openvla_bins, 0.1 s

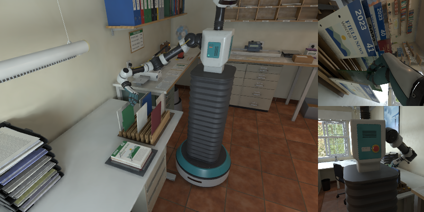R -201 -12 1324, -11 99 -6, 95 9 -30, 1, tips 15 37 124, 21 53 126, 4 53 126, -13 53 122, -28 56 109. Base. Camera 864, -4 -86 -51

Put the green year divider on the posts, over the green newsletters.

128 126 127 128 128 128 0 129 134 125 128 125 126 128 128 127 128 127 128 128 127 128 128 128 128
